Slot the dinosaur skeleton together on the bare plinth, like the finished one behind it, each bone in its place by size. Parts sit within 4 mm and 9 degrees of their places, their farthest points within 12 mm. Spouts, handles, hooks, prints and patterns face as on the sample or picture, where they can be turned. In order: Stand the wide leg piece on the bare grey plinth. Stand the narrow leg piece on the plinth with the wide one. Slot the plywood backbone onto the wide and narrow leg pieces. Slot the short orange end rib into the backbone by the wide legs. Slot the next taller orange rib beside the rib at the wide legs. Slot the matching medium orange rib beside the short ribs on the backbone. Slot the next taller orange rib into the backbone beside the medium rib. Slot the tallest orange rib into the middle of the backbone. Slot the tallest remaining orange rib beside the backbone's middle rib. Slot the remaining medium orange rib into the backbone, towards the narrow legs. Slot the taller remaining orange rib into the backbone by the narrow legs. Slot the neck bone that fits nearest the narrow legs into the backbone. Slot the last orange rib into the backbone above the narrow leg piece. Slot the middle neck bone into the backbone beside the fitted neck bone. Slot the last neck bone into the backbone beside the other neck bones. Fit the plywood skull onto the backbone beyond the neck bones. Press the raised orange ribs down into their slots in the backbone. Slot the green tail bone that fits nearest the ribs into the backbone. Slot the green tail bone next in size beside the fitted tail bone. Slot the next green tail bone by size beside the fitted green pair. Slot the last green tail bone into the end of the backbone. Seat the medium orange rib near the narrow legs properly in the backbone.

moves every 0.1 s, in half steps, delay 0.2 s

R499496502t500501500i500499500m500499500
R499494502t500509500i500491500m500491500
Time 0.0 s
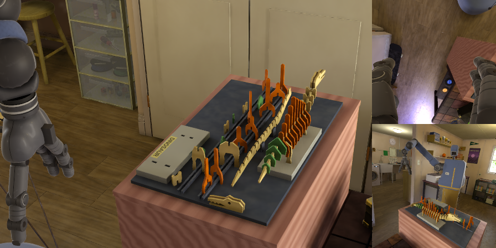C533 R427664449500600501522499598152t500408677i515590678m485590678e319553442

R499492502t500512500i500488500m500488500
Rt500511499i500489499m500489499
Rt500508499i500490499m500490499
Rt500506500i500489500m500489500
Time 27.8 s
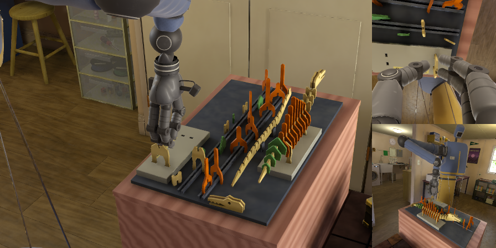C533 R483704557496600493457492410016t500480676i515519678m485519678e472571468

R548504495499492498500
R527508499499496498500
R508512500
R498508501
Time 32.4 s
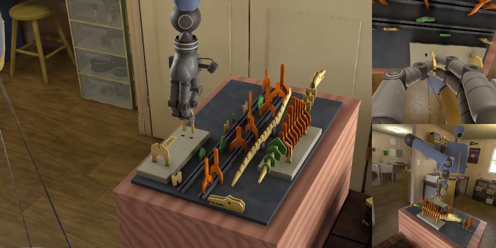C533 R490705587496600492452491413000t500489675i515510677m485510677e489571497

R496518507
hold
R498500501
hold
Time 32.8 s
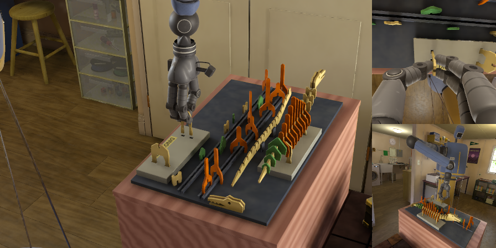C533 R490709589496600492451491413000t500489675i515510677m485510677e490574500

hold
R499498502
R498502501502500499500
R498506499
R498508499502502499500
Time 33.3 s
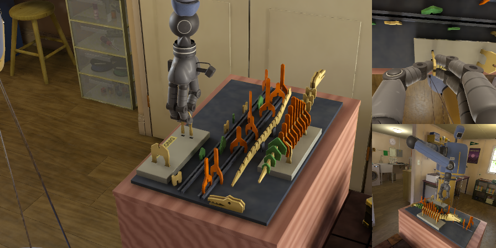C533 R490710590496600493451492413000t500489675i515510677m485510677e490575500

R498508501
R496506501
R497506503
R497510503
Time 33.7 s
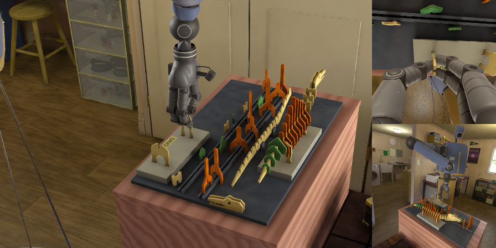C533 R490712589496600494450493414000t500489675i515510677m485509677e490576499

R498512501
R498512501
R496512501
R496514501
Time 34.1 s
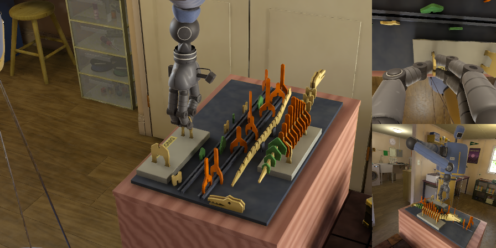C533 R490714589496600494450493414000t500489675i515510677m485509677e490577499

R496514501
hold
hold
R498504501t500511495i500491496m500491496
R498500499t500500501i500499500m500499500
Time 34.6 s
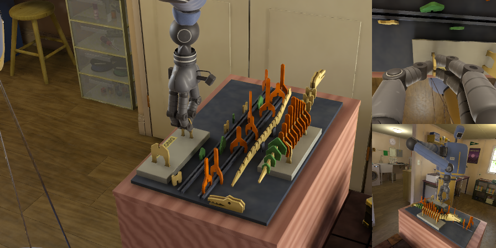C533 R490715589496600494450493414000t500489675i515510677m485510677e490578499

Rt500499500i500501500m500501500
R496500501t500498500i500502500m500502500
Rt500498499i500503500m500503500
hold
R498488501
R500476500499498498500i500502500m500502500e498484501
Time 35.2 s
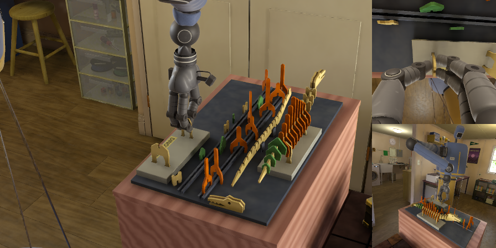C533 R490715589496600494450493414005t500485675i515513677m485513677e490579499

R506460500500492500500t500499501e497468497
R515446500500482500500t500498501i500502500m500502500e495466495
R533442499500470500500t500498501
R545450496498460501500i500501501m500501501
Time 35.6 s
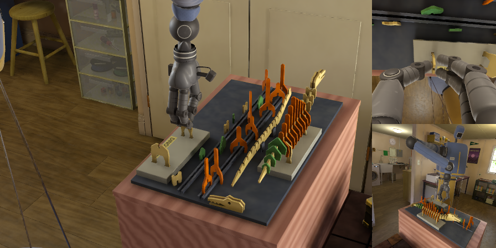C533 R491709589497600494454493411008t500484676i515515677m485515677e490572498

R556462493498450501500
R564480492500444500500t500499500
R570490491500440500500e499480504
R570494491499438498500
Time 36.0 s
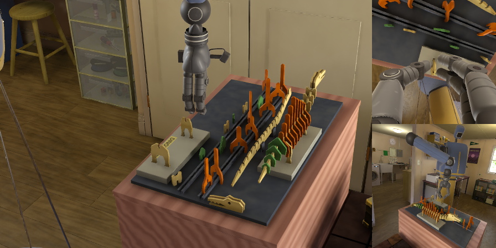C533 R502700588499600493486493401011t500483676i515516678m485516678e489566498

R570494491499436498500
R568496491500438500500
R568498491499438498500
R568498491499438498500
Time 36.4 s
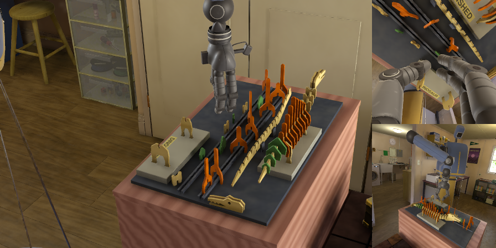C533 R519699586501600493533493406011t500482676i515516678m485516678e489562500

R566500492499440498500e504488513
R564506492501442498500
R552522494501452498500
R540540493500464500500
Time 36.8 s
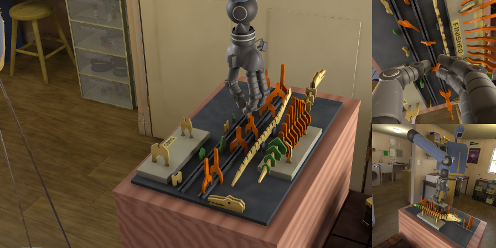C533 R535700584504600495572494430011t500482676i515516678m485516678e490560503

R526548497500476500500
R513550501499486498500
R502540499
R498522501
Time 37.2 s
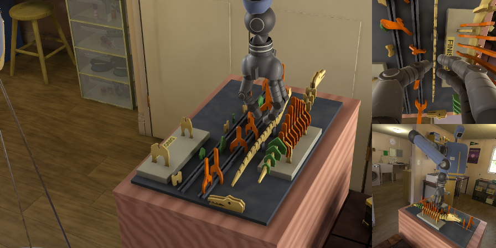C533 R543710582504600497587494450011t500482676i515516678m485516678e492565507

R496508501
hold
hold
R496500501
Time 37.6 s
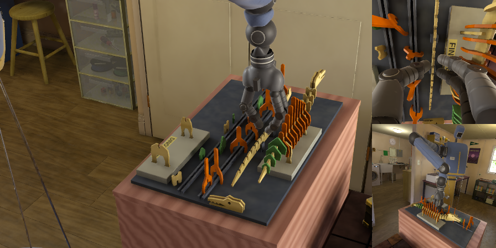C533 R543715582505600497587494451011t500482676i515516678m485516678e492567507

R496504501
R498510501
R498514501
R496518501
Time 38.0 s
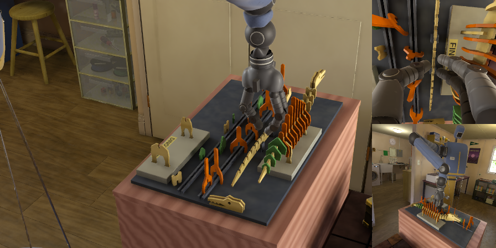C533 R543716582505600497587494451011t500482676i515516678m485516678e492568507

R496518501
R498514501
R498506501
R496500501
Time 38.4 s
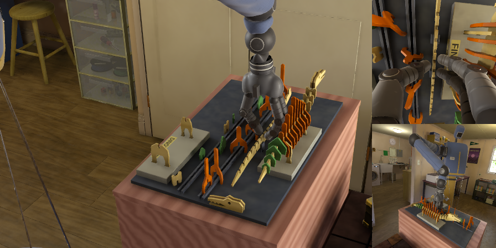C533 R543720582505600497587494451011t500482676i515516678m485516678e493571508

Rt500503501i500495500m500495500
Rt500504501i500494500m500494500
Rt500505500i500494500m500494500
Rt500506500i500494500m500494500
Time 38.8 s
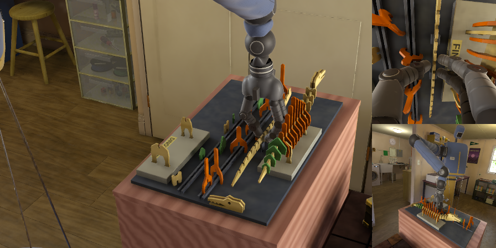C533 R543721582505600497587494451008t500484677i515514679m485514679e493571508

Rt500502499i500498499m500498499
Rt500510495i500492496m500492496
Rt500519490i500485492m500485492
Rt500525486i500480490m500480490
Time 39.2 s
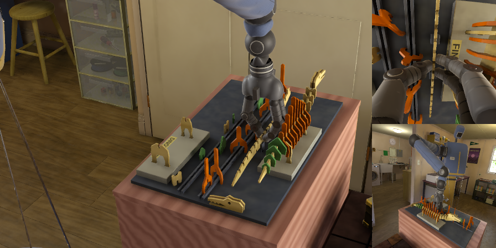C533 R543721582506600497587494451002t500486677i515511679m485511679e493571508

Rt500524487
R497494503
R497488503t500523488
R497478503m500480490
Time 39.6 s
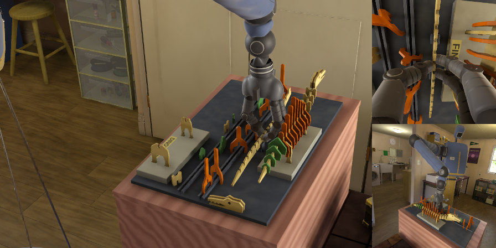C533 R543721582506600497587493451000t500489676i515510678m485510678e493571508

R496458501
R496440501
R490426501e490458486
R481416499500498500500e486450481
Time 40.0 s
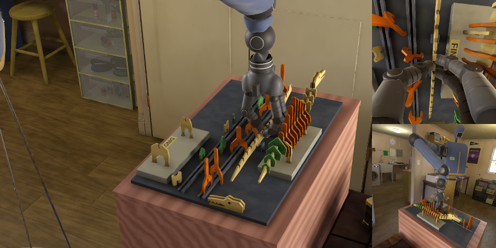C533 R543715582506600497587493451000t500489676i515510678m485510678e492567506

R461422494
R440436492
R413458487
R392474485
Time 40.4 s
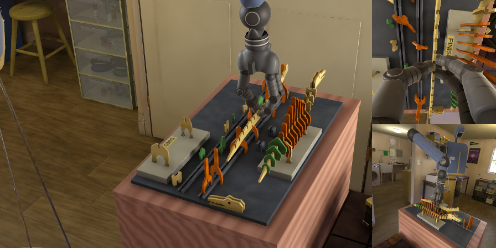C533 R537698581506600497587493452000t500489676i515510678m485510678e487556498

R375488483e476496451
R371496484501502504500e476506453
R368500483e476536442
R375500483e477538448
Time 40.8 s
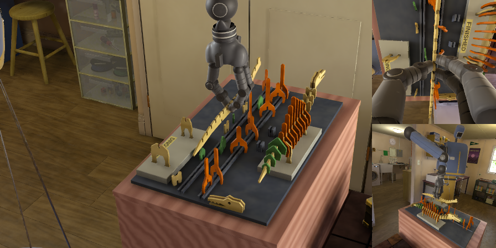C533 R513694577507600497587493452000t500489676i515510678m485510678e482554487

R392506485
R407514489
R434526494
R458538497
